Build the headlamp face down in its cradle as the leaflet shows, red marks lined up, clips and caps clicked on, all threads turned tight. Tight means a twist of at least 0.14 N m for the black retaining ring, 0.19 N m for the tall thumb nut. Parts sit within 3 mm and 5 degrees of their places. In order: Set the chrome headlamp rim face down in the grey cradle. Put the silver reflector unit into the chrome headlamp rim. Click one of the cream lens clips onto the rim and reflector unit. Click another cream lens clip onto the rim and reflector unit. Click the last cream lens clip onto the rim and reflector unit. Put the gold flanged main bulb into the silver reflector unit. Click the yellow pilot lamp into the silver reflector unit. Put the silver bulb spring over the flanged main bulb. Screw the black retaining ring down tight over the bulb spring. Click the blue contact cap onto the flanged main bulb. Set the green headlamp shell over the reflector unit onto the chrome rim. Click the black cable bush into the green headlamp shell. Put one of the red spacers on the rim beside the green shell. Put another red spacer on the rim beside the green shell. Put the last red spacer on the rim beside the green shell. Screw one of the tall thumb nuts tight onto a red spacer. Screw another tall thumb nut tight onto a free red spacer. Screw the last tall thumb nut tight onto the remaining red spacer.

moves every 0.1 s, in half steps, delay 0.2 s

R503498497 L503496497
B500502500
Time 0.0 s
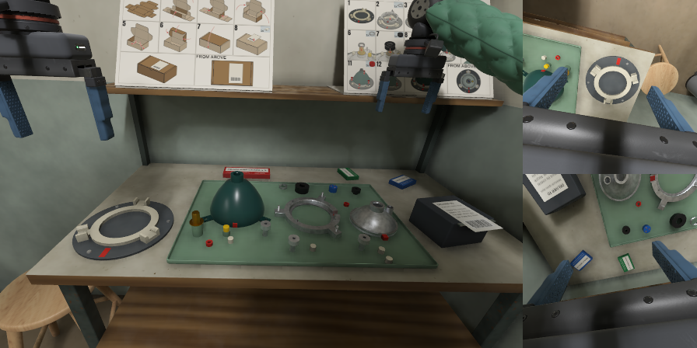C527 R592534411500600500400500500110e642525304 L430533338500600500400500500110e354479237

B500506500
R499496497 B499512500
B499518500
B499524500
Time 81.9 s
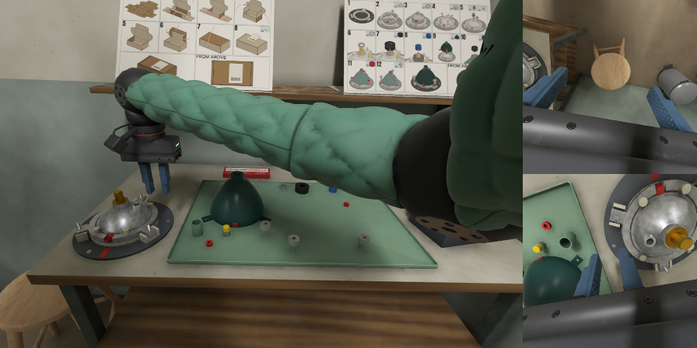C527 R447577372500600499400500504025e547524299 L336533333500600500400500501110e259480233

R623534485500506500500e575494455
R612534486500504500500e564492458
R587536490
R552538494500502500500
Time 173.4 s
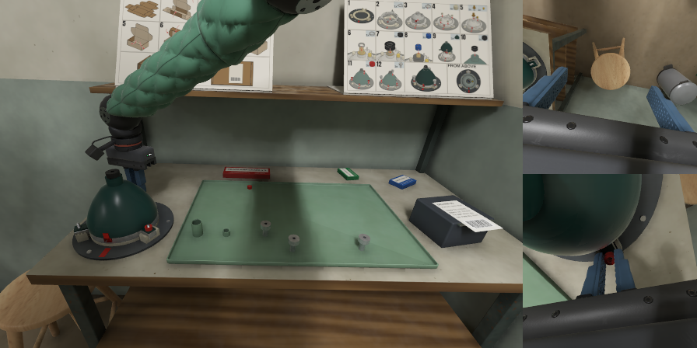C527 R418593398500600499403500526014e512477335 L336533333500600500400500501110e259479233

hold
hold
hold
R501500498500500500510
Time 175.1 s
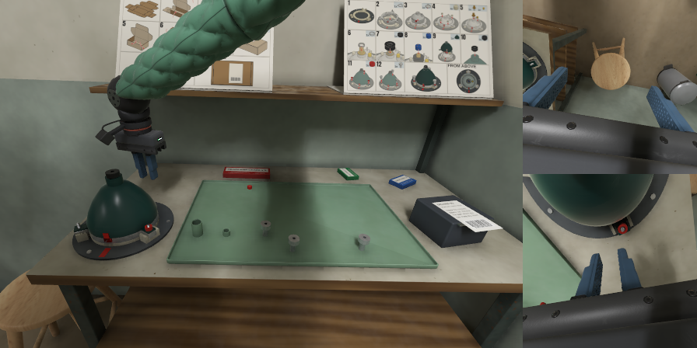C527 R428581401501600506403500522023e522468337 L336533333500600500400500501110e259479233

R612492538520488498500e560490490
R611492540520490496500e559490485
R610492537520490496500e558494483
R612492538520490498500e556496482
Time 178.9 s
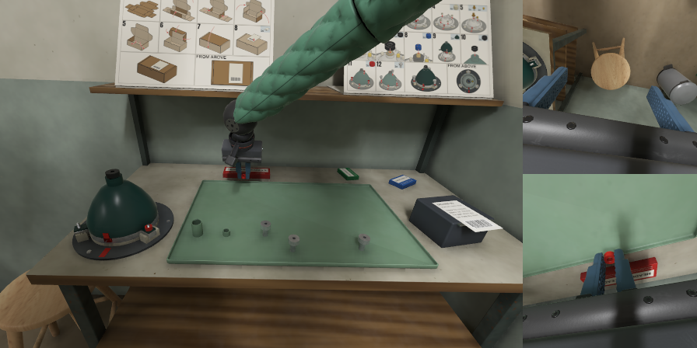C527 R487589422502594535400500505014e558463328 L336533333500600500400500501110e259479232

R398454432495524503500e452494520
R404454433495524503500e450496520
R399452430497524503500e443498521
R399454430497524501500e436500522
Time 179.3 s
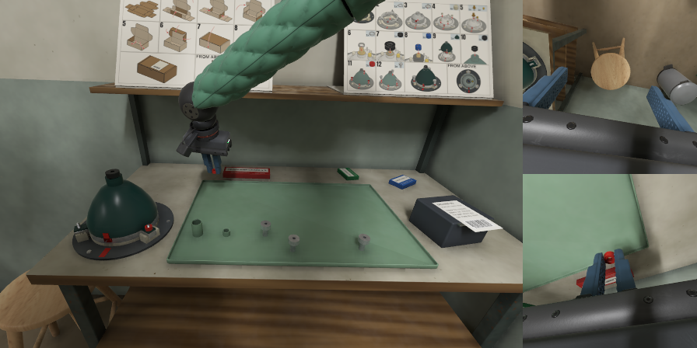C527 R467579409506595532402498522014e553458332 L336533333500600500400500501110e259479233

R402454433496524501500e433502520
R400454432496524501500e426504520
R401454430496524501500e424502520
R400452432496524501500e421502519
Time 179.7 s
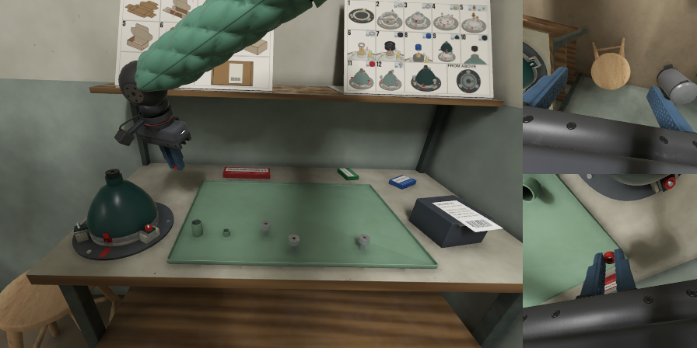C527 R445570394510595528408498539014e543456335 L336533333500600500400500501110e259479233

R402452433496524501500e419502516
R399454430497524501500e414504514
R402458431497522501500e412506512
R408478435496522501500e414520506
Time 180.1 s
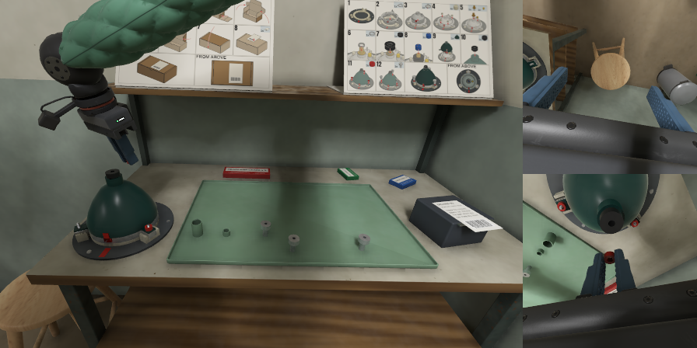C527 R424561380514596523416499555014e528454339 L336533333500600500400500501110e259479233

R414502441496522501500e411536501
R441540456497516501500e426548495
R466566474499508502500e444558490
R489578488e464556488
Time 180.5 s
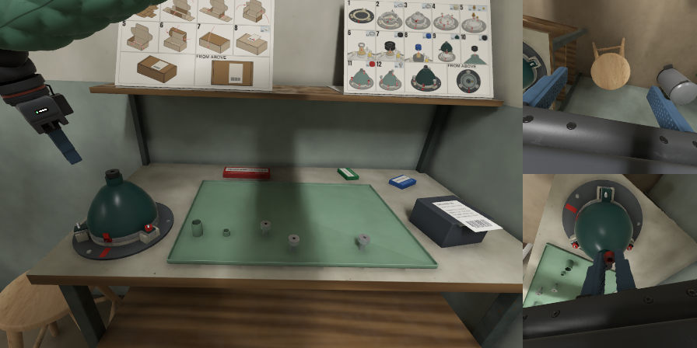C527 R404556366517597518426500568014e512457340 L336533333500600500400500501110e259479233

R499578496
R503576499
R503572497
R503566497e471546486
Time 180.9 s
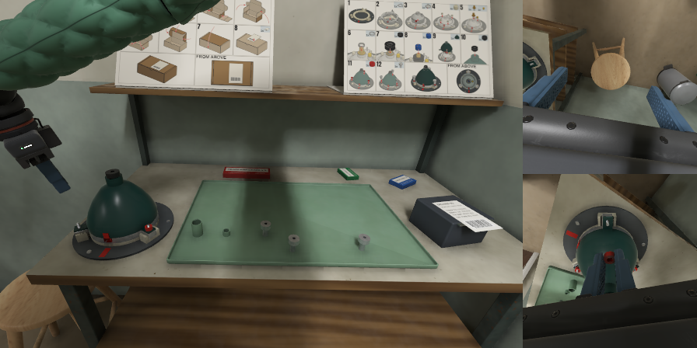C527 R399572363517597517429500570014e505467338 L336533333500600500400500501110e259480233

R501558498e473538487
R501532498
hold
hold
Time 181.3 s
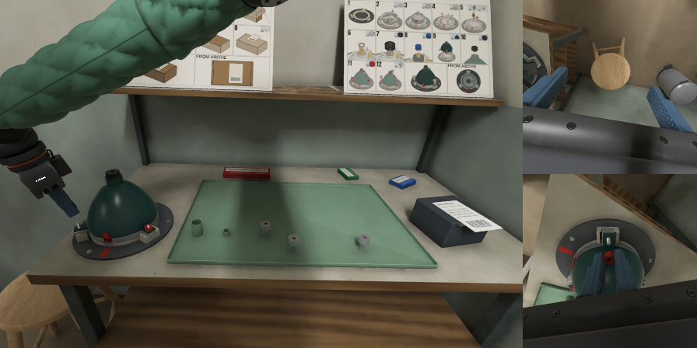C527 R399586363517597517429500570014e502476336 L336533333500600500400500501110e259480233

hold
hold
hold
R503508499
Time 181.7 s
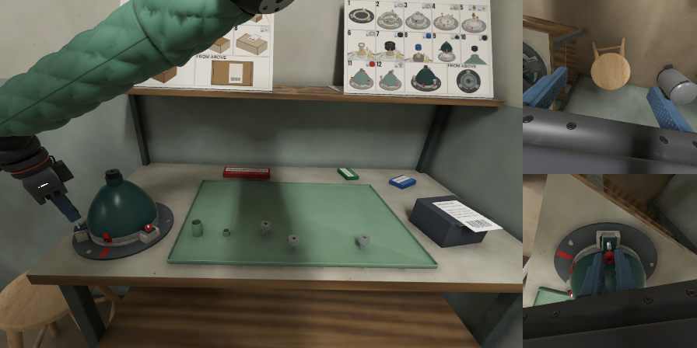C527 R399588363517597517429500570014e501477336 L336533333500600500400500501110e259480233

R503518499
R503524499
R503520499
R504518499
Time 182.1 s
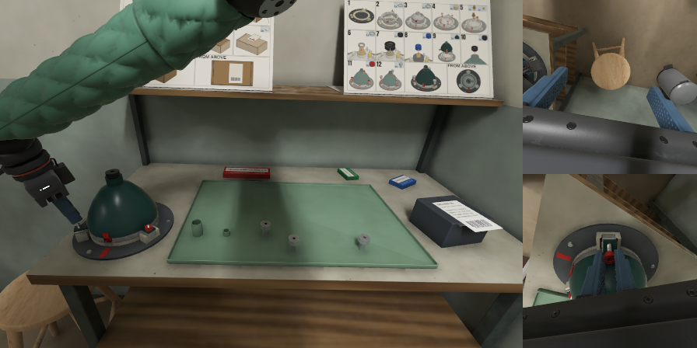C527 R399591363517597517429500570014e501478335 L336533333500600500400500501110e259480233

R503516499
hold
hold
R503500499
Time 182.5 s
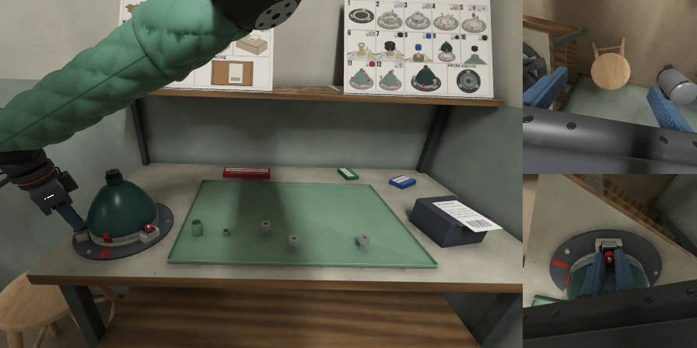C527 R399595363517597517429500570014e500481334 L336533333500600500400500501110e259480233

hold
R503500499500502500510
R503500499500502500509
hold
hold
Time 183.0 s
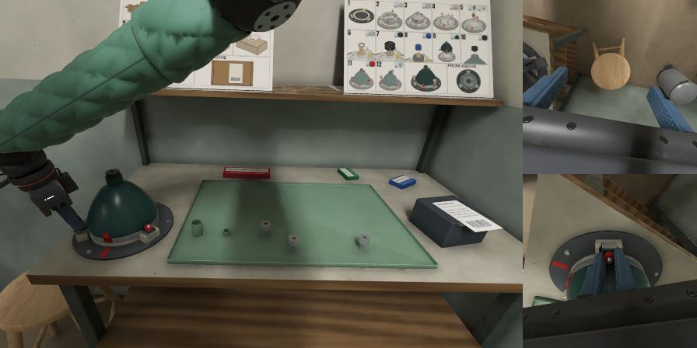C527 R399595363517597517429500571014e500482334 L336533333500600500400500501110e259480233

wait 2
R503482497e489492503
R503460497502498501500e498478508
R503422499e506460514
R503392497e515446518
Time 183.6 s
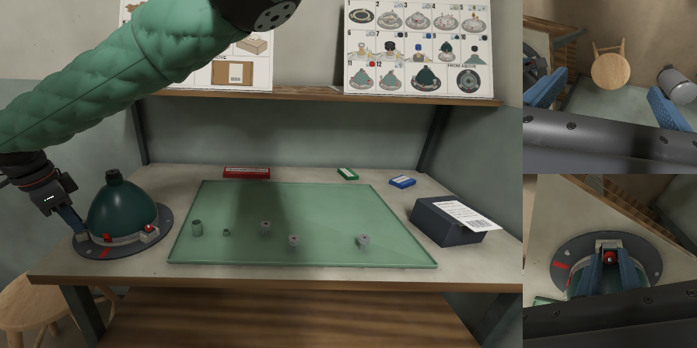C527 R399595363517597517429500571023e500481334 L336533333500600500400500501110e259480233

R505374497e519434519
R513370498497498501500e528432517
R546394500497488503500e557440512
R584426502495478503500e587450505
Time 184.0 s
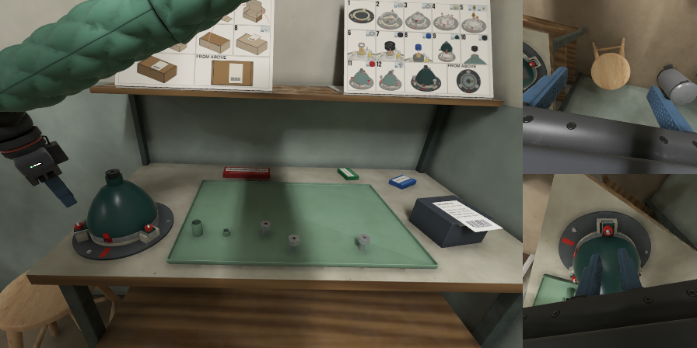C527 R400575363517597518429499570023e505468338 L336533333500600500400500501110e259480233

R610472504494470504500e605472494
R622510506492466504514e608492484
R625532504492466504500e602504478
R625534504492466504500e603504472
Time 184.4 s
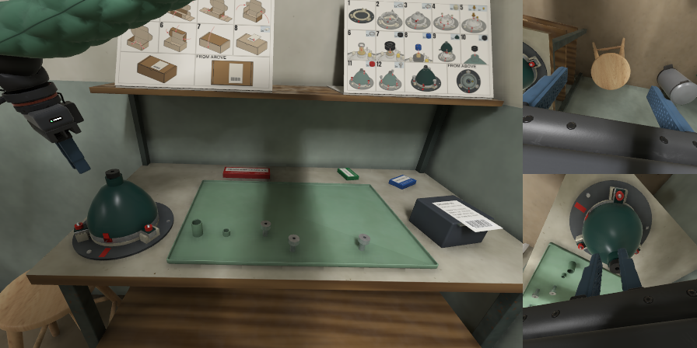C527 R414559364512598517419499559023e525456339 L336533333500600500400500501110e259480233

R625534502493466502500e600500469
R625534504493466502500e593502467
R623534504493466502500e587500465
R627536503491464501500e584500462
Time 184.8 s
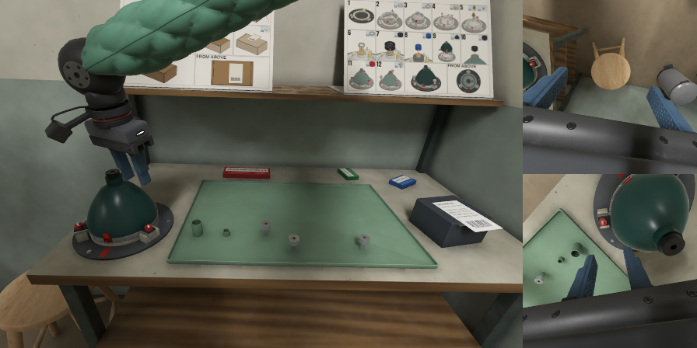C527 R441566366505599514407500537037e549455334 L336533333500600500400500501110e259479233

R627536505491464501500e578502460
R628536506491466501500e572502460
R627536505492466499500e562500463
R627534503492464499500e558502462
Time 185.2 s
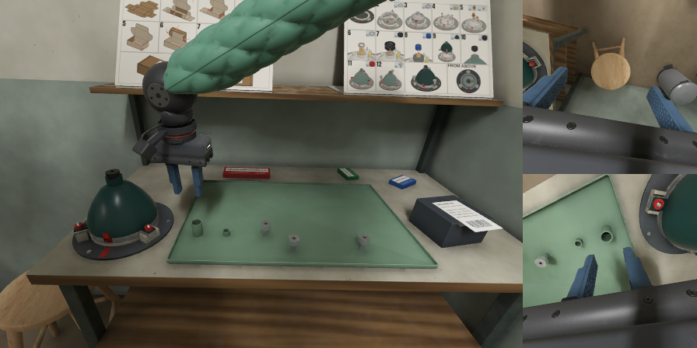C527 R466574367501600509401500512037e569454325 L336533333500600500400500501110e259479233

R625534502492464499500e551502464
R621536503492466499500e541504469
R587536503494476498500
R554536501499486497500
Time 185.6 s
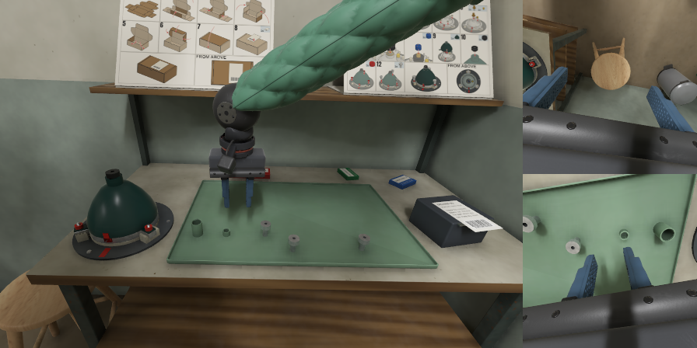C527 R493582369499600503401500486037e584453316 L336533333500600500400500501110e259479233

R523524499500492500500
hold
R501498498
hold
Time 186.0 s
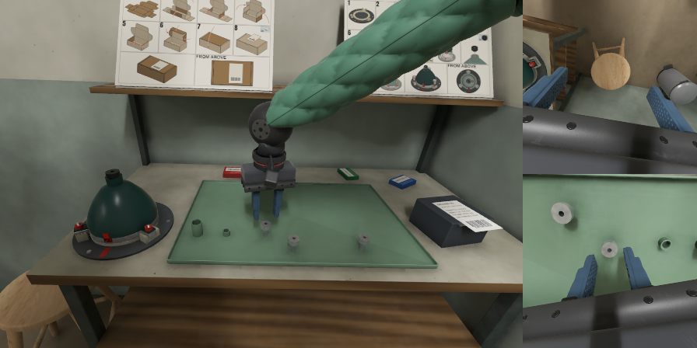C527 R506589370499600500404500473037e588455312 L336533333500600500400500501110e259479233

hold
hold
R503512497501500498500
R501526496499502497500
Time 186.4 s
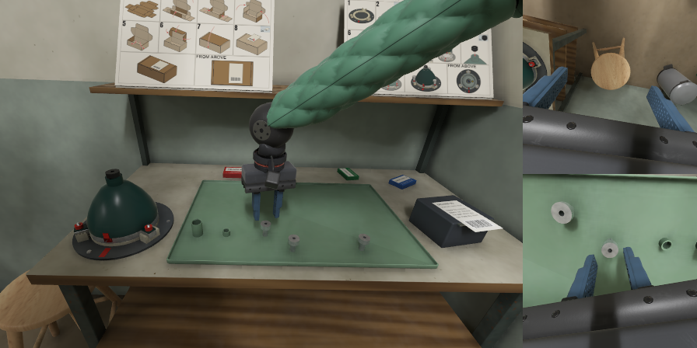C527 R506589370499600500404499473037e588455312 L336533333500600500400500501110e259479233

R501532496
R501528498
R501516496
hold
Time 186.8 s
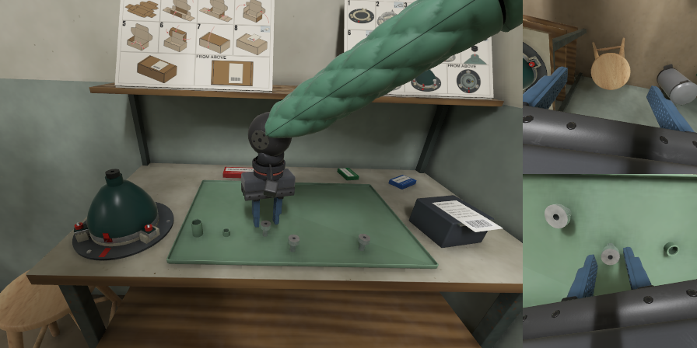C527 R506595370501600500403500474037e586459313 L336533333500600500400500501110e259479233

hold
R503498497500500500463
Re486502510
R501498498
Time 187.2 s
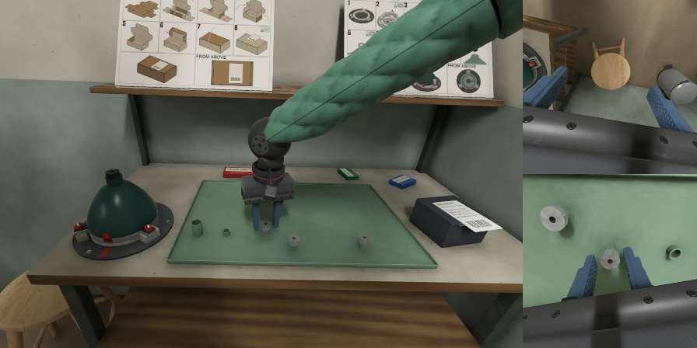C527 R506596369500600500403500474037e586460313 L336533333500600500400500501110e259479233

hold
hold
hold
hold
hold
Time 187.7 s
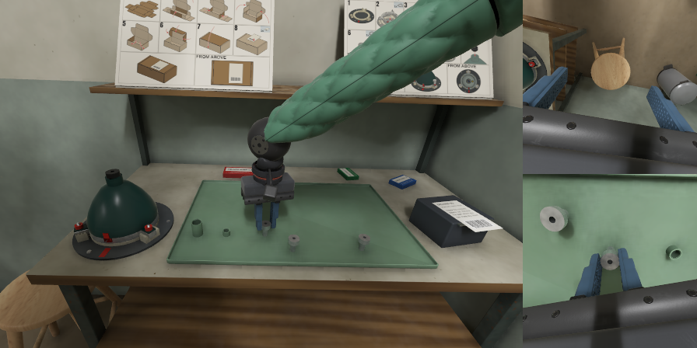C527 R506597369501600499403500474024e585459314 L336533333500600500400500501110e259479233

R503498497
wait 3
R487482502502484501500
R468466509502462501500
R441466519502434501500e452486537
R421476525500412500500e429490551
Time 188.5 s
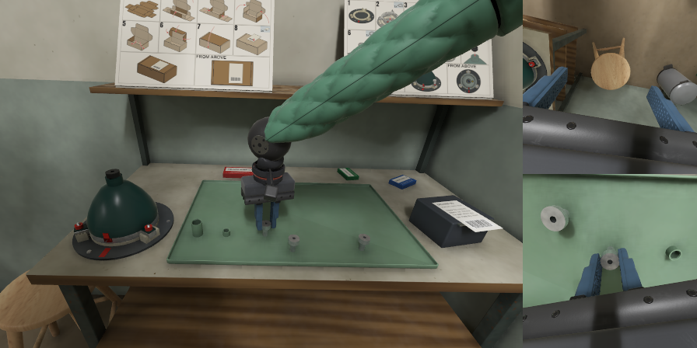C527 R505596369500600500405500470024e585459314 L336533333500600500400500501110e259479233

R404478530500398500500e412494558
R404480530500394500500e411498553
R406480531500394500500e411498549
R404480530500394500500e408502546
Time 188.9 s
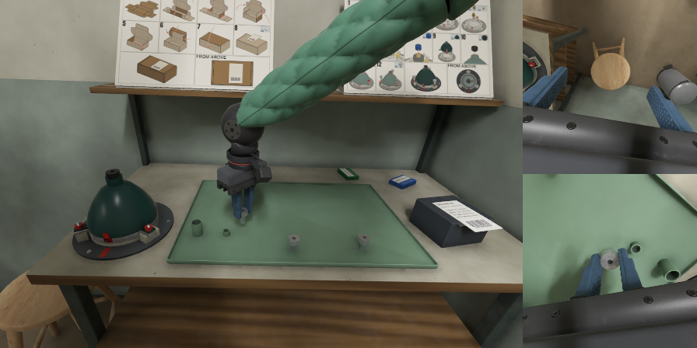C527 R490590375500600500438500422024e574455322 L336533333500600500400500501110e259479233

R407478529500394500500e409506540
R407478529502394501500e409512536
R404480530502394501500e407512533
R404480530502394501500e404514530
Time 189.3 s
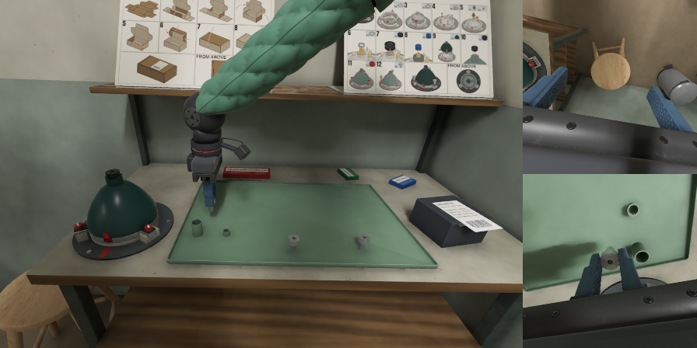C527 R469587381500600500509500400024e557453331 L336533334500600500400500501110e259479233

R404480532502392501500e405516526
R406478531502394501500e405518522
R407482529501394498500e404524517
R406478531500394500500e401524514
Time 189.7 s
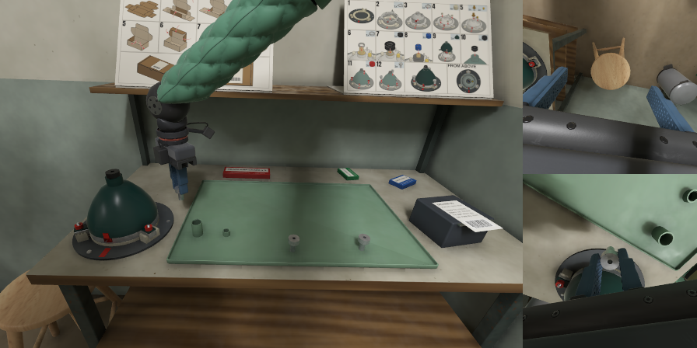C527 R449583388500600500576500435024e539453337 L336533333500600500400500501110e259479233

R409480528502396501500e401526512
R414482527502402501500e405528507
R435504519502426501500e418540501
R463522509502458501500
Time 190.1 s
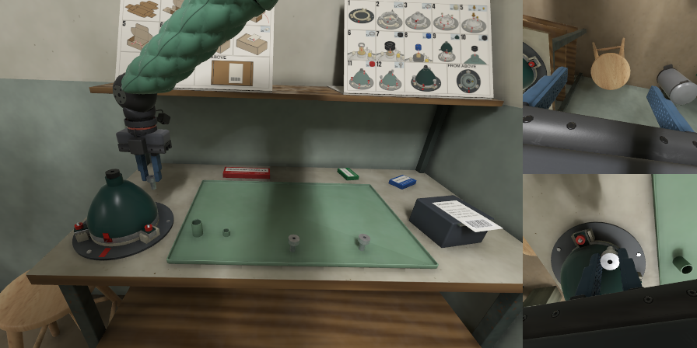C527 R429579395500600500600500506024e522456340 L336533333500600500400500501110e259479233

R487518502502480501500
hold
hold
R503496499
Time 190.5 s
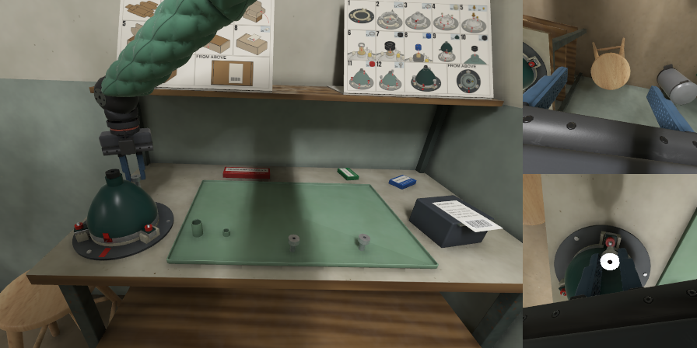C527 R418582397500600501591500542024e512460340 L336533333500600500400500501110e259479233

R501500498
R500512500498500499500
R501522503
R502522501
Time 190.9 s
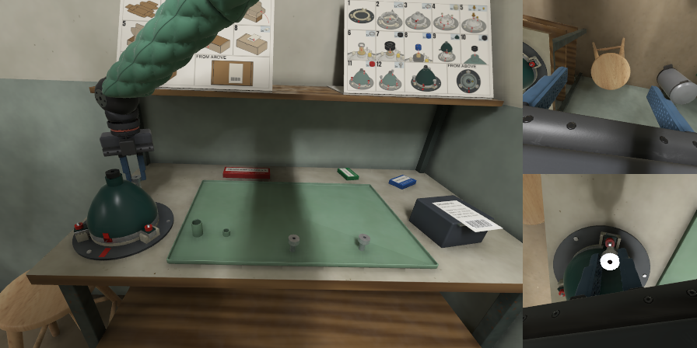C527 R419583398500600501590500543024e511461340 L336533333500600500400500501110e259479233

R503514497
R503504497
hold
hold
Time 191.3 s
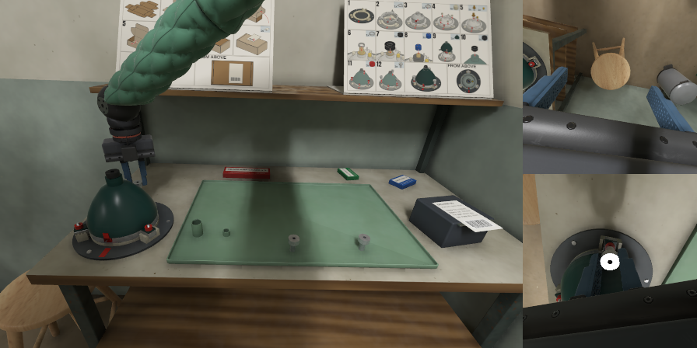C527 R418587398500600500590500543024e510464339 L336533333500600500400500501110e259479233

hold
R503502497500546500500e480514498
R505502497500592500500
R505502497500614500500e482512498
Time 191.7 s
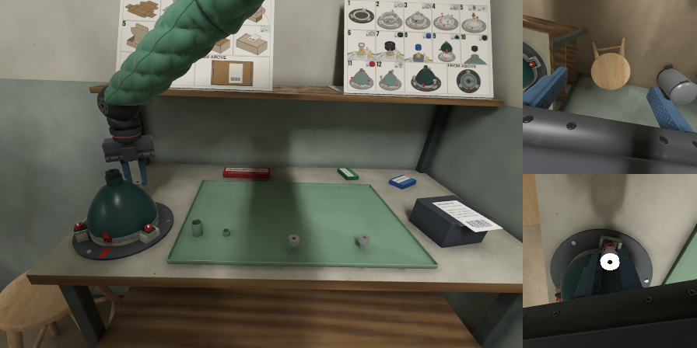C527 R418587398500600500590500543024e510465339 L336533333500600500400500501110e259479233

R505502497500616500500
R503502497500618500500e480512498
R503502497500618500500
R503502497500616500500e480512498
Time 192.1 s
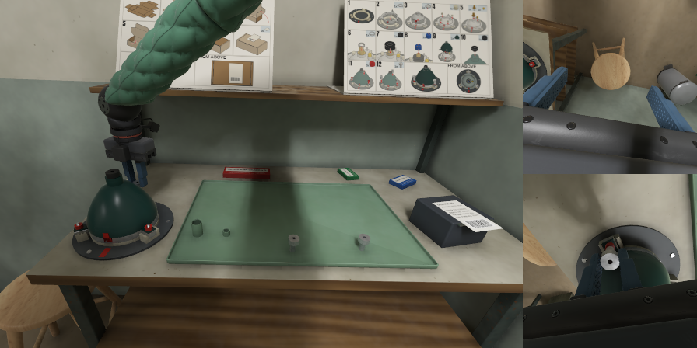C527 R419587398500600500596500472024e510464339 L336533333500600500400500501110e259480233

R503502497500614500500
R503502497500616500500e477510499
R503502497500616500500
R503502497500618500500e477512499
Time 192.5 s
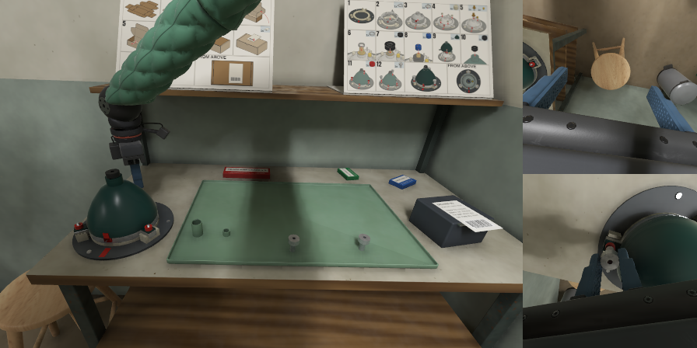C527 R419587398500600500543500410024e509463339 L336533333500600500400500501110e259480233

R503502497500616500500
R503502497500618500500e477512499
R501502496500616500500
R501502496500616500500e477514499
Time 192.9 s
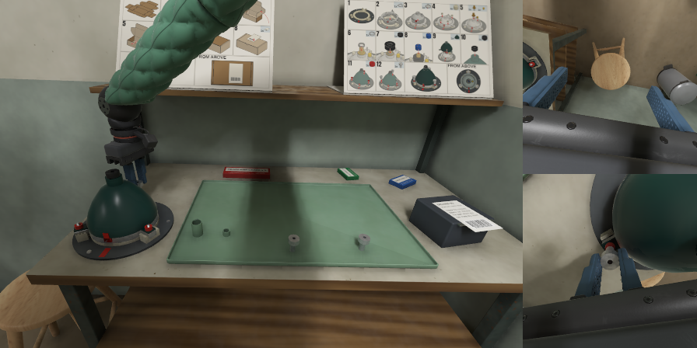C527 R419587398500600500462500407024e509462340 L336533333500600500400500501110e259480233

R501502496500618500500e475510498
R501502496500616500500
R501502496500614500500e478512497
R503502499500616500500e475512498
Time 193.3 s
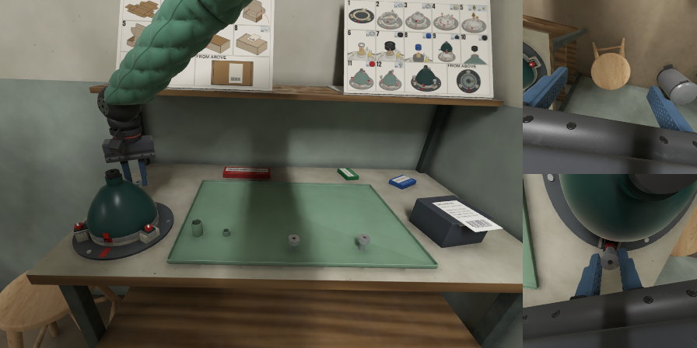C527 R419587398500600500406500467024e508460340 L336533333500600500400500501110e259480233

R503502499500614500500e475512498
R503502499500616500500e475512498
R503502499500618500500
R503502499500618500500e475512498
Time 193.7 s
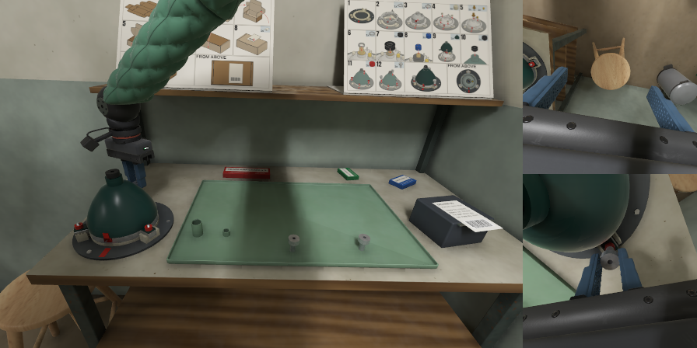C527 R418587398500600500411500546024e506458340 L336533333500600500400500501110e259480233

R503502499500616500500
R503502499500616500500e473510498
R503502499500610500510
R503502499500570500507e478512497
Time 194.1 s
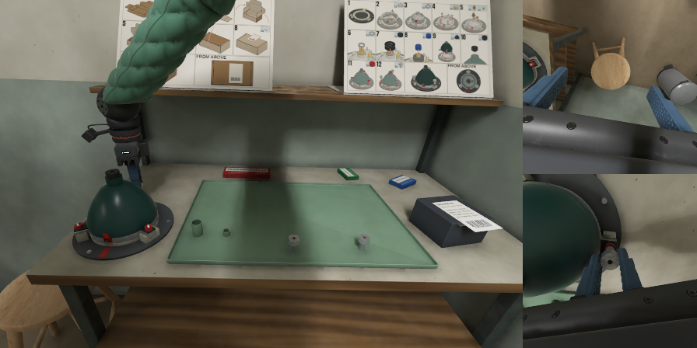C527 R418587398500600500475500597024e505457341 L336533333500600500400500501110e259480233

R503502497
R503502497500506500500
R502500494500494500500
R502496494500454500500e516560488
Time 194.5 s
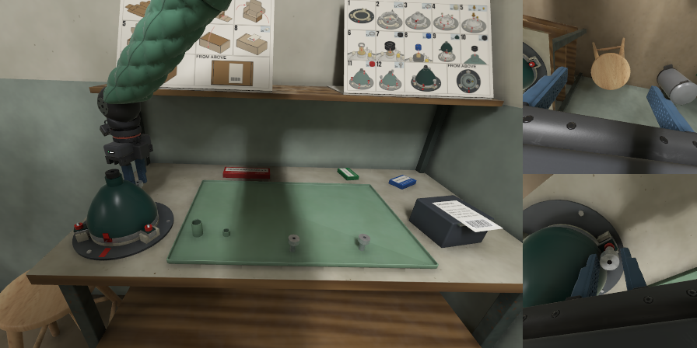C527 R418587398500600500527500596030e503455341 L336533333500600500400500501110e259480233

R504492495500414500500
R508494496500392500500
R503492499501386503500
R503496499499386502500e489526494
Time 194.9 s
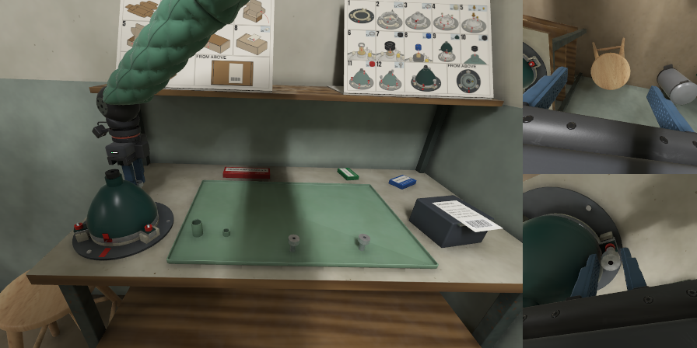C527 R418587398500600499497501600031e508461340 L336533333500600500400500501110e259480233

R503496499500390500500
R499496497502390501500e482518496
R503496497502388501500
R503496497500386500500e485518495
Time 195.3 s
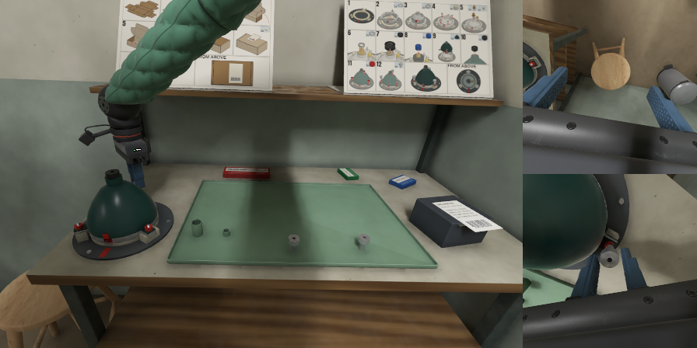C527 R418586398500600499425500566031e509463339 L336533333500600500400500501110e259479233

R503498497500388500500
R501496498500388500500e480518496
R503498497500390500500
R501496498500388500500e482514496
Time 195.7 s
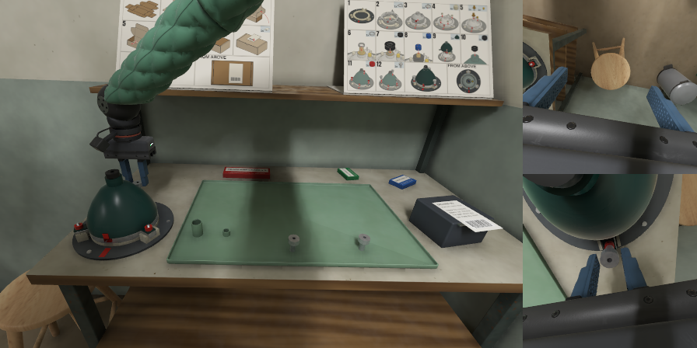C527 R418586398500600500401500489031e510464339 L336533333500600500400500501110e259479233

R503498497500388500500
R500494500502386501500e480514498
R503496497500388500500
R503494499500386500500e482514496
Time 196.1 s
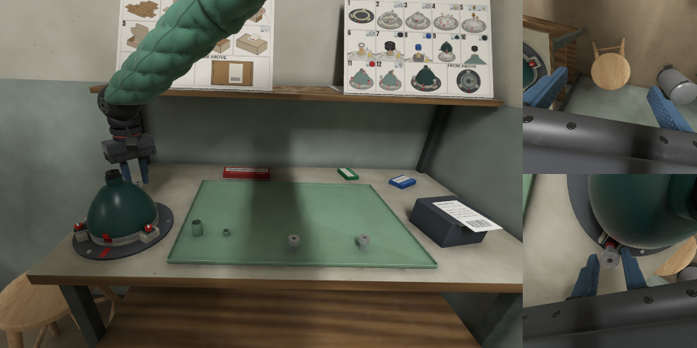C527 R418586398500600500439500421031e511465339 L336533333500600500400500501110e259480233

R503498497499388502500
R503496499499388502500e484514497
R503496497502390501500
R501496498502388501500e480512498
